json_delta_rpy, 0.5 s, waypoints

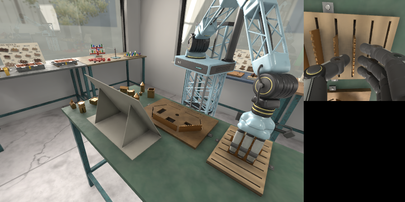R 419 650 58, 6 2 -100, 96 27 6, 16, tips 0 -22 176, 30 20 178, 0 18 178, -30 18 178. Base. Camera 948 793 483, -46 -75 -47, -86 51 3

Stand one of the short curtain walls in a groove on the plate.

{"arm": {"position": {"x": 0.9, "y": -0.4, "z": -8.7}, "rotation": {"roll": 0.1, "pitch": 0.0, "yaw": 0.0}, "grip": 0.01, "thumb": {"thumb_x": 0.0, "thumb_y": 7.2, "thumb_z": 0.0}, "index": {"index_x": 0.0, "index_y": -7.3, "index_z": 0.0}, "middle": {"middle_x": 0.0, "middle_y": -8.9, "middle_z": 0.0}, "ring": {"ring_x": 0.0, "ring_y": -8.8, "ring_z": 0.0}}, "base": {"forward": 0.2, "left": 0.0, "turn_left": 0.0}}
